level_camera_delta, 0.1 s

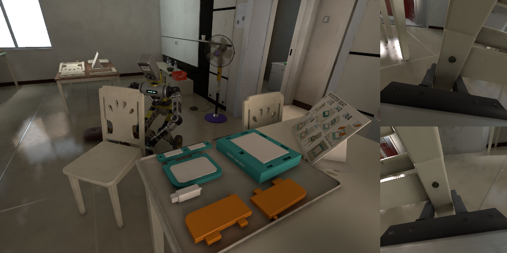R -714 969 1422, -31 24 -92, -95 0 32, 37. L -379 971 1303, -31 22 -93, -95 0 32, 36. Base. Camera 1335, 1 46 89, 100 -2 0

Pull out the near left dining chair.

R502512499500500500531 L501513499500500500533 B500500500
